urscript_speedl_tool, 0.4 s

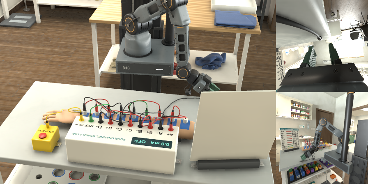R 373 990 1515, 81 54 -24, 29 -1 96, 39. Base. Camera 1035, 0 54 84, 100 0 0

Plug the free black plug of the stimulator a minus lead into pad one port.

speedl(in_tool([0.039, 0.000, 0.026, 0.11, 0.00, 0.05]), a=5)
rq_move(205)
set_base([0.000, 0.000, 0.000])
